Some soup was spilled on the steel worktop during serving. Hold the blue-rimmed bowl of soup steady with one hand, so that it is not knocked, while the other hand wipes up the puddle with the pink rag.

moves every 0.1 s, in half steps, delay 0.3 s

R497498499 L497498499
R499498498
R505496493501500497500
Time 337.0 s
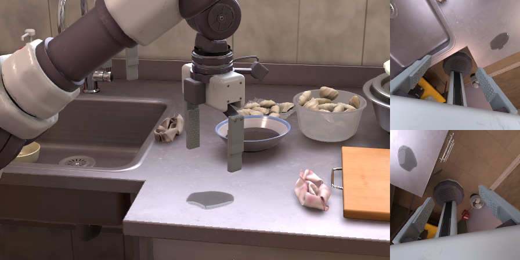C520 R512599499500600500558500419104e506513440 L463589588500600500558500419104e403509598

R517492485505502496500 L497500499
R530486475507504492500e493498461
R544482463511504490500e487498444
R553478453514504487500e482500431
R558478446517506485500e478508417
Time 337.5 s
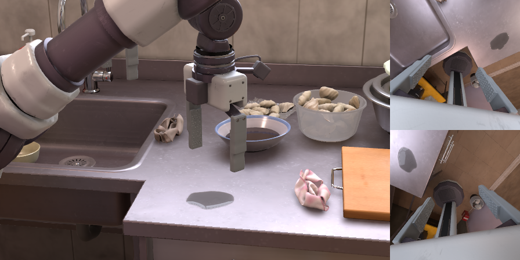C520 R514599498501600501558500418104e506513438 L463589589500600500558500419104e403509598

R561480438519506484500e474516408
R562484430521506483500e472528400
R560490427522504481500e470542397
R555500429524502482500e470560397
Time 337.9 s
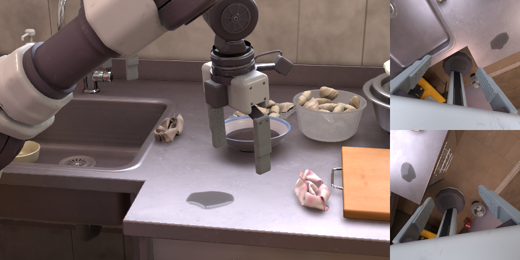C520 R524595489510599511555504417104e502514423 L463589588500600500558500419104e403509598

R548510437524500482500e471574403
R541522452524498482500e476588414
R532534469525496483500e482602426
R525542492525492483500e489614441
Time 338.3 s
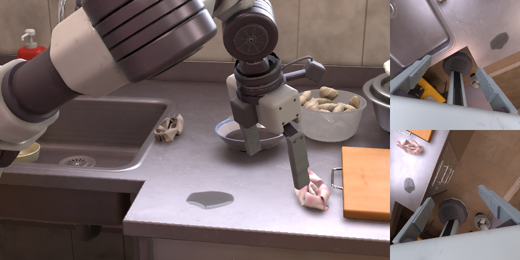C520 R537593474522594526554511416104e495523400 L463589588500600500558500419104e403509598

R518546518527486483500e497622461
R510546544525482483500e508624480
R502542568524480482500e519622502 Le506500499
R493536588522478481500e525614519
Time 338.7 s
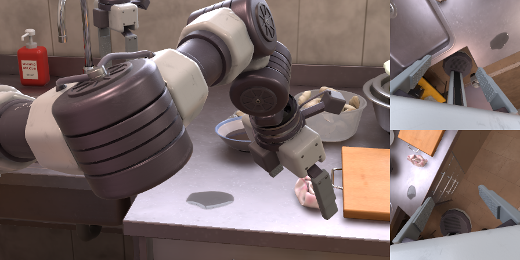C520 R545600467531584544558520421104e490544384 L463589588500600500558500419104e403509598

R486524604522476481500e532606538
R480510616519474480500e539594554
R471502620516472479500e542580564
R468492618514474478500e541564567
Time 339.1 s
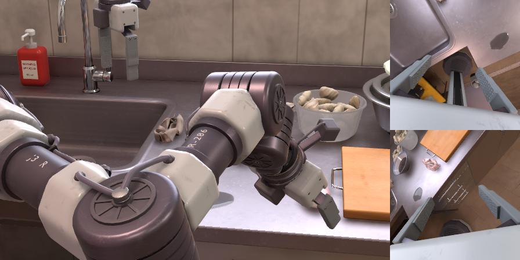C520 R546609480533571563572524435104e493570383 L463589588500600500558500419104e403509598

R466486609513476481500e537552569
R464482597509478482500e534540566
R466480581507480483500e528528560
R469480566507484486500e523520549
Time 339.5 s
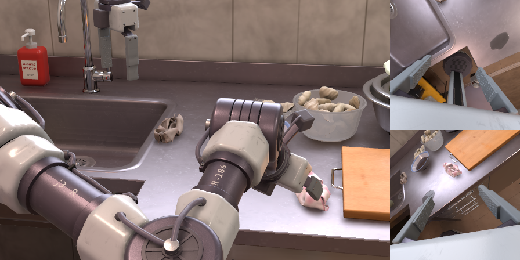C520 R542610505529558576586519453104e502586395 L463589588500600500558500419104e403509598

R476484547506488490500e515514537
R483488528504492494500e509508524
R490494511
hold
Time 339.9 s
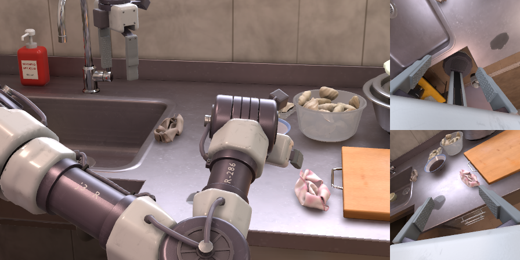C520 R536607522524550583594511467104e508592407 L463589588500600500558500419104e403509598

hold
hold
R498498501
L498500501500500500460
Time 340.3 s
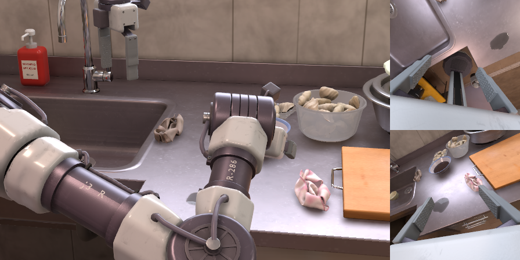C520 R534606526522548585595508470104e509593410 L463589588500600500558500419104e403509598

R500500504497500499500 L503504505499498498460e504502498
R504504509494500501474 L512512512497496495460e502502499
R515512522487498502500 L529524528493490490460e505516511
R524520533479498503500 L548540544489484485460e511538528
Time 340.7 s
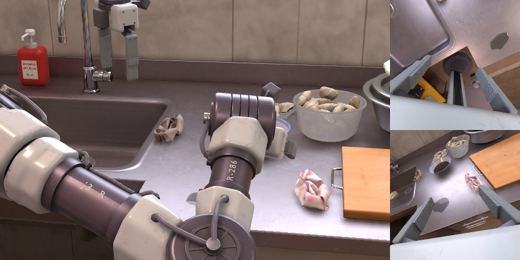C520 R534606526522548585595509470104e509593410 L463589588500600500558500419104e403509598

R532530544473498504500 L562552559484480481460e515556540
R538534551467496505500e543462604 L571558566483480477465e518576547
R538534553465496506500e541440604 L572560567483478477500e520586546
R539532548464498504500e532428604 L572560567484476476500e523588538
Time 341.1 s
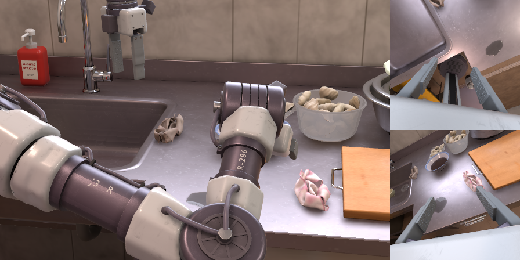C520 R537609530521556581595507470089e513593419 L469594593506600495563493423071e404512600

R539532545464498504500e524426610 L572558567484476476500e526590532
R540532547464496504500e513424620 L574558567484476476500
R541532549465496506500e500420629 L575558568484476476500
R543534548465498506500e488418646 L575558568483478475500
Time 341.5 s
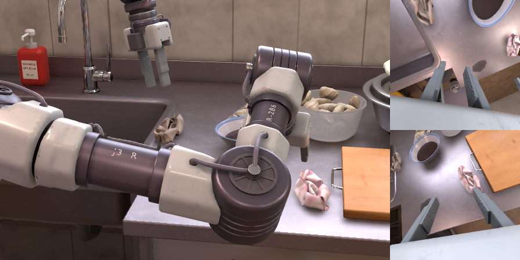C520 R546616541516574566596505472078e521582439 L485606607521597485572474436036e408528609

R539528539470498503500e471432643 L568550563485480478500
R529522533474498501500e458446640 L559542554489482481500
R520522524479500501500e443464645 L548534541492484484500e551568482
R514518515484500503500e431478644 L534524528494488487500
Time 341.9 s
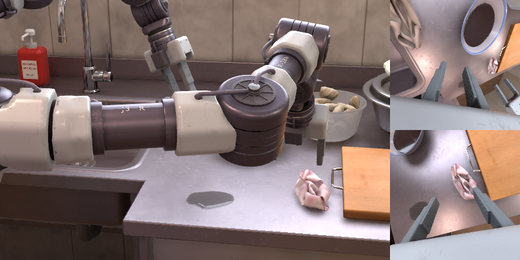C520 R555624551510589546597503474078e522566465 L501619621539590478576456452036e414545612

R511502510493500499500e431496620 L521516516496492491500
R506488504497500495500 L510506506497496495500
hold
hold
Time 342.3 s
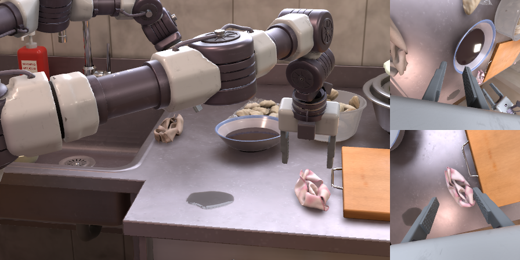C520 R561629557506595531597502475078e513557492 L512627631550583476575444464036e423557609

R494502492 L499496494
hold
R493500495
L496498495
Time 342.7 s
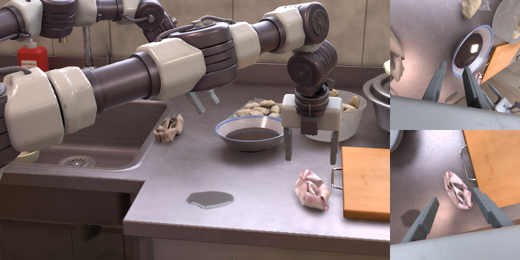C520 R562628558508595530597500475078e507557501 L513628632553582476574442466036e424558609

hold
hold
hold
hold
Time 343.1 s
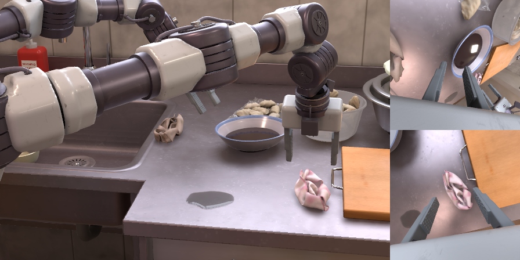C520 R563628558508595529597499475078e507557501 L513628632553582476574442466036e425558608

L495498494
L493498490
L493496490
hold
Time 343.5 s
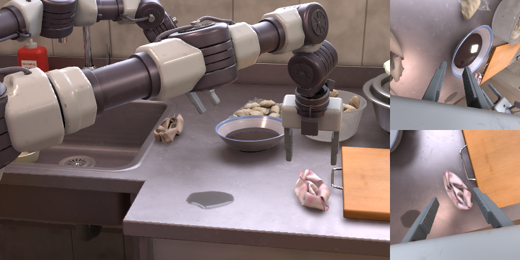C520 R563628558508595529597499475078e507557501 L513628632553582476574442466036e425558608

hold
hold
R492508493 L502506495
R493520495e507514492 L507516492
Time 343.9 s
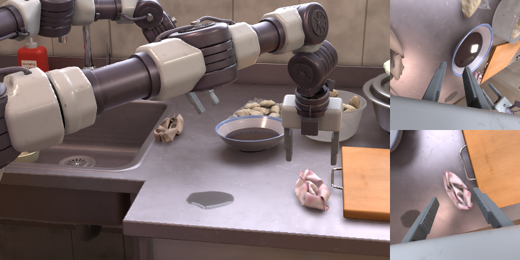C520 R563628558508595529597499475078e507557501 L513627631553582476574442466036e423558609

R493536495e512522488 L516530488
R495550494 L523540487
R496558495503500501500 L526546485
R494556496 L526544485
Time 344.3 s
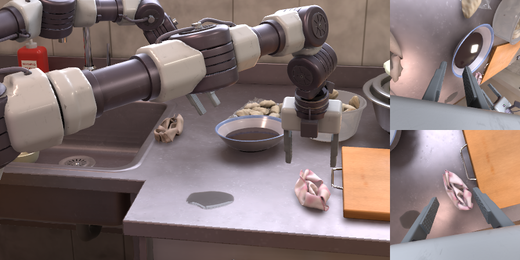C520 R562630558508595529597499475078e508558500 L514629631553582476574442466036e425559608

R494542496 L519532489
R493526495 L510520489
R491510495
L495500494
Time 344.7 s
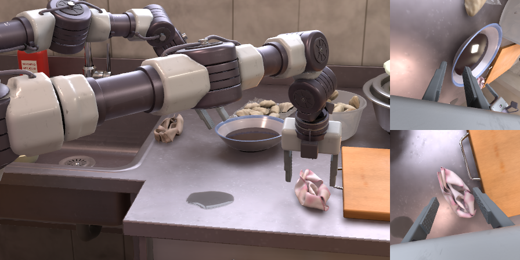C520 R563641559507595530597500475078e509564499 L520638629552582476575442466036e434567602

hold
R492498493500500500460 L493498495500498500464
R492498493500500500460
R492498493500500500460
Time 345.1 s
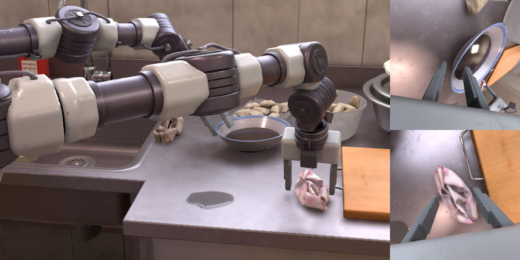C520 R563645559508595530597500475078e508567500 L522641629552582476574442466036e437570599

R492498493500500500460
R492498493500500500460
R493498495502500499490 L495498494
R491498495502500499490
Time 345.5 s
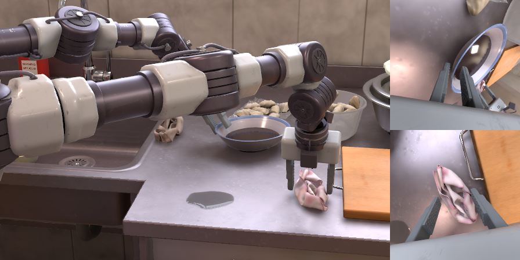C520 R563645559507595530597500475064e508567501 L522641629552582476575442467019e437570599

R492498493500500500490
R492498493500500500490
R493498495500500500490 L493498495500500500500
R492498493500500500490
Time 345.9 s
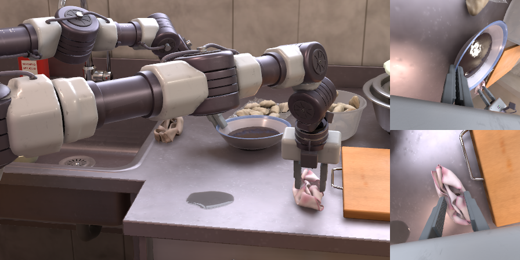C520 R563645559508595531597500475037e508567500 L522641629553582476575442467003e437570599

R492498493500500500490
R490498494500500500491
R491498495500500500494
hold
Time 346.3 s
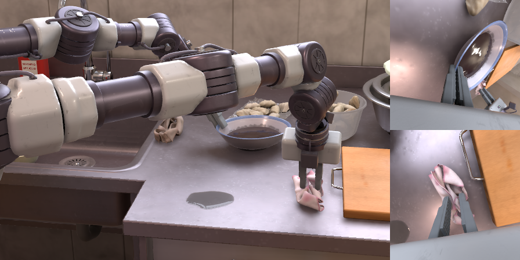C520 R563645559507595530597500475017e508567501 L522641629553582476575442467002e437570599

R492498493501500497495
hold
R494498492500500500500
hold
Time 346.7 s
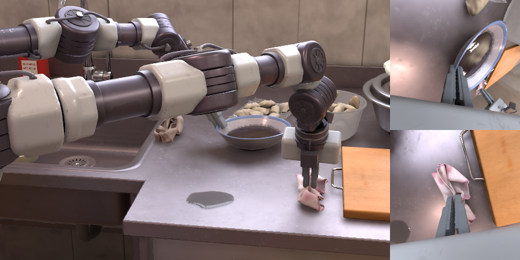C520 R563645559507595530597501475005e507567502 L522641629553582476575442467002e437570599

R491496495
hold
hold
hold
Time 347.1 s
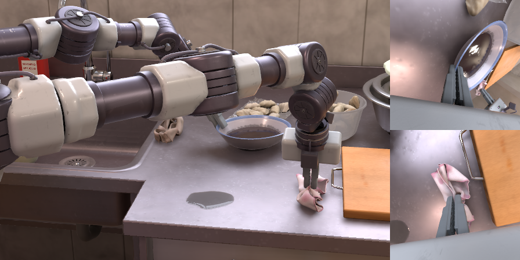C520 R563645559508595530597500475003e508567501 L522641629552582477575443467002e437570599

hold
hold
L492496493
L491496491
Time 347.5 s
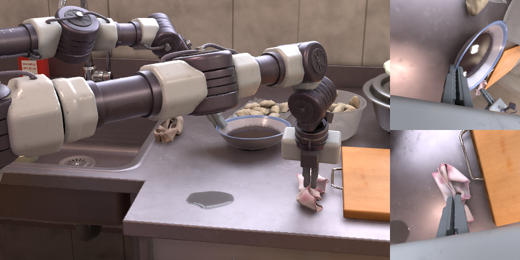C520 R563645559508595530597500475003e508567501 L522641629553582477575442467002e437570599

hold
hold
L492496493
hold
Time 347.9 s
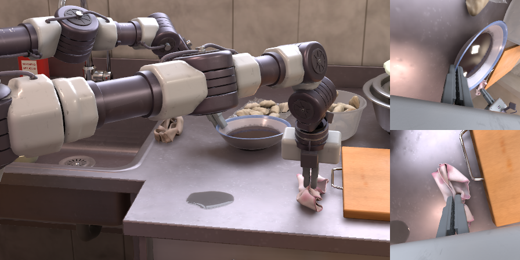C520 R563645559508595530597500475003e508567501 L522641629552582477575443467002e436570599

hold
R488486493e515490480
R480470492e526478461
R471448485e531468445
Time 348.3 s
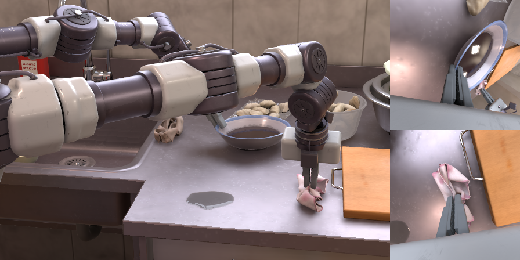C520 R563645559508595530597500475003e508567501 L522641629552582477575443467002e436569599

R458434482e527464445
R440438480499500503500e527460441
R421456478496500502500e520464448
R403482473495500503500e515468453
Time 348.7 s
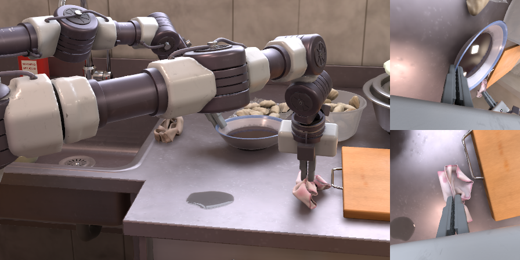C520 R561639558508595530597499475003e513562492 L522641629552582476575443467002e436569599

R390506470493498503500e510478464
R387520468491498504500e507494477
R392528470e503494488
R408542475495500504500
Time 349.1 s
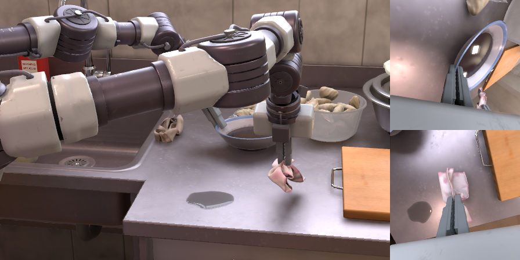C520 R546630555509595529597499474003e519554478 L522641629552582477575443467002e436569599

R423556479495500504500
R447562486
R467556491
R482540495
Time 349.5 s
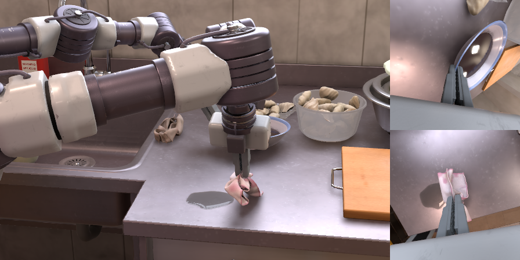C520 R525636549507597525597499475003e520553473 L521641628552582477575443467002e436569599

R492522497
R495508498
hold
hold
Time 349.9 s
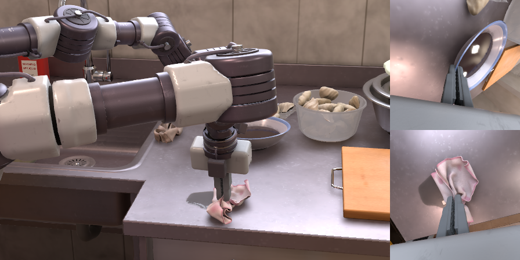C520 R518647547506597523597500475003e520560473 L521641629552582477575443467002e436569599

hold
hold
hold
R496496497
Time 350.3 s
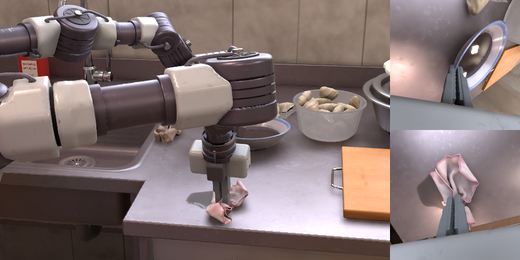C520 R517648547506597523597500475003e520561474 L521641629552582477575443467002e436569599

hold
hold
hold
hold
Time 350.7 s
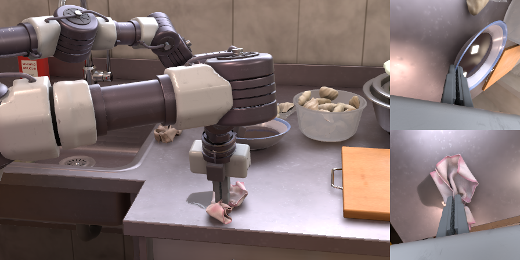C520 R517648547506597523597500475003e520561474 L521641629552582477575443467002e436569599

R496498497
R493500495
R484500494502500499500
R467502500504500498500
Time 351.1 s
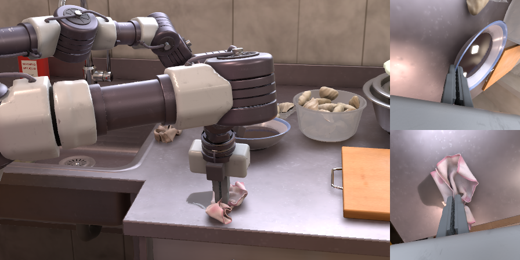C520 R517648547506597523597500475003e521561473 L521641629552582477575443467002e436569599

R451502508504500498500
R442502517504500498500
R443500525504500498500
R453500531504500500500
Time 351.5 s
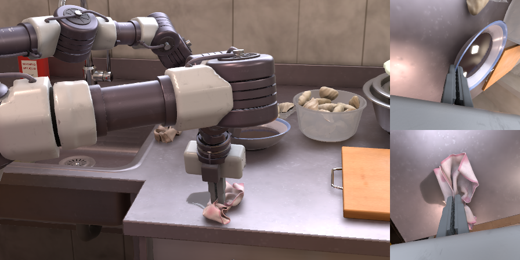C520 R514648547506597525597500475003e521561473 L521641629552582477575443467002e436569599

R469500533506500499500
R494500529
R517500523506500499500
R538498515
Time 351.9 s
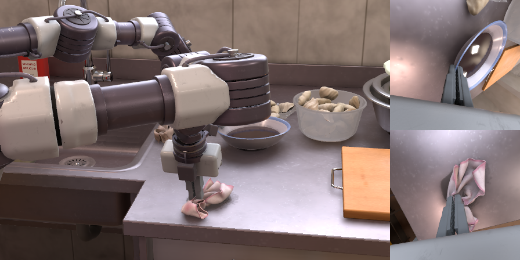C520 R503649552508596527597500475003e519563480 L521641629552582477575443467002e436570599

R555498503505500497500
R561496493505500497500
R559498485505500497500
R544500481506500499500
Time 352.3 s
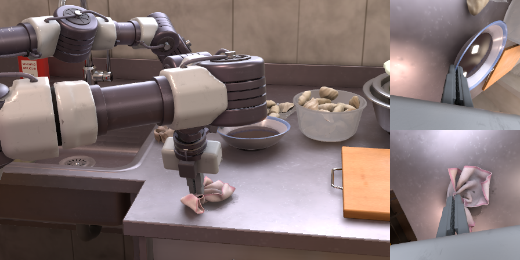C520 R506649558508595530597500475003e518564481 L521641629552582476575443467002e436570599

R525502479
R501500484504500498500
R478500491504500498500
R455502499504500498500
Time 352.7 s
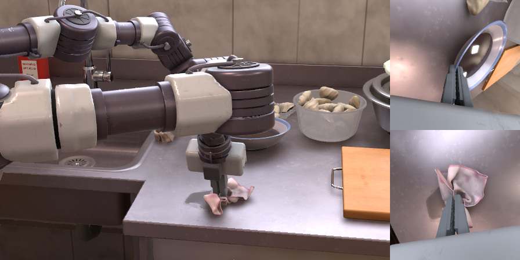C520 R518649555509594534597500475003e521565474 L521641629552582477575443467002e436569599

R443502510504500500500
R437502521504500500500
R444502527504500500500
R456500532505500497500
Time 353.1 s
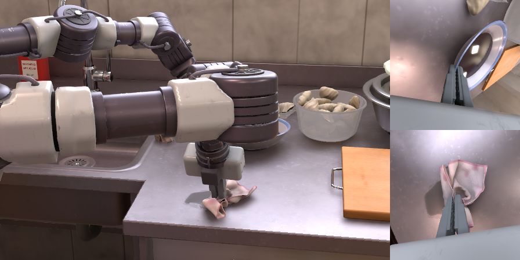C520 R515649554510593536597500475003e521566471 L521641629552582477575443467002e436569599

R475498532
R500498529504498500500
R526496521504500500500
R547496511506500499500
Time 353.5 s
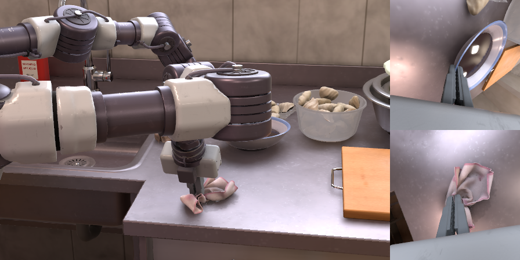C520 R504649559511591539597499474003e519568478 L521641629552582477575443467002e436570599

R559496498506500499500
R561496489506500499500
R554498483505500497500
R538500482505500497500
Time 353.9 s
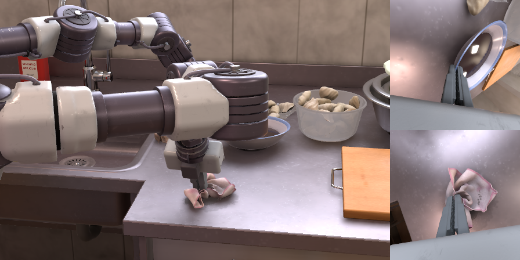C520 R508649564511590542597500475003e519569478 L521641629552582476575443467002e436570599

R516500483
R491500486504500500500
R470500492506500499500
R451502504
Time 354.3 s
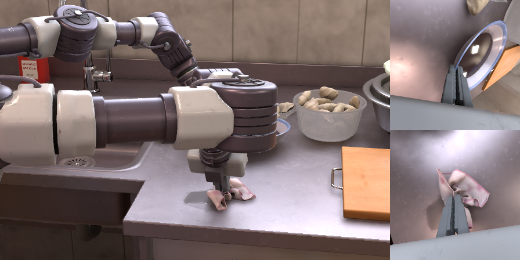C520 R519649561512588545597500475003e521570471 L521641629552582477575443467002e436569599

R438502514504500498500
R434502525
R444500531502500499500
R463500533
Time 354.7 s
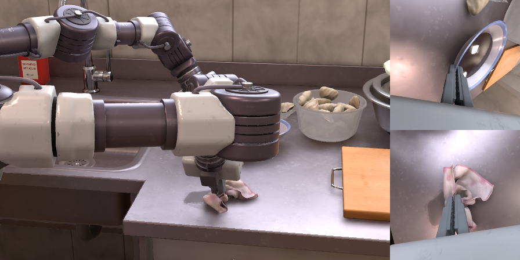C520 R515649560513587548597500475003e522572468 L521641628552582477575443467002e436569599

R483498530
R509496523
R534494515
R557494504
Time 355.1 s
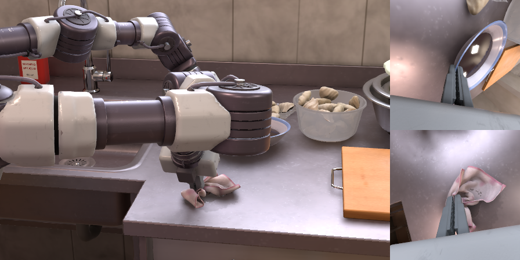C520 R505649566514586549597499474003e519573476 L521641628552582477575443467002e436570599

R572496492
R584498482
R581498475
R565498473
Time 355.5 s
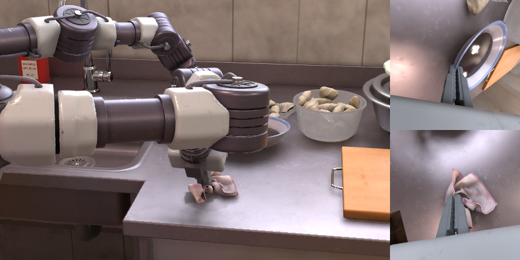C520 R511648569513586549597499475003e519573477 L521641629552582476575442467002e436570599

R544500477
R523500487
hold
hold
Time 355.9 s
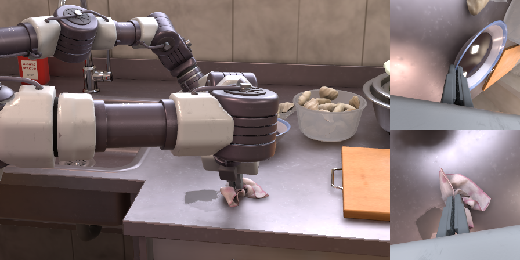C520 R527648565513586549597500475003e521573470 L521641629552582477575443467002e436569599

hold
R485500496502500499500
R467500496506500499500
R446500495508500498500
